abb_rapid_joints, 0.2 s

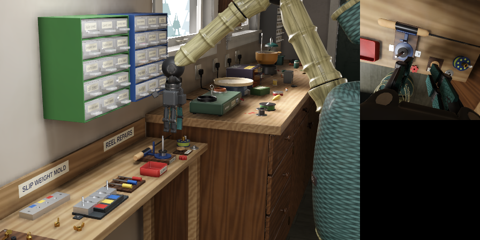R joints 160 18 -11 108 -18 -49 17, 655 -444 126, 0 -1 -100, -38 -93 1, 44. Torso joints 411. Camera 535 1450 606, 5 -97 -23, -100 -5 1
MoveAbsJ [159.7,18.0,-11.4,108.4,-17.8,-48.8,16.8], vmax, fine, tool0;
g_MoveTo 43.9;
Set_torso [410.7];

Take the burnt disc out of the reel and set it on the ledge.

MoveAbsJ [158.1,16.8,-7.3,106.4,-16.9,-49.9,16.8], vmax, fine, tool0;
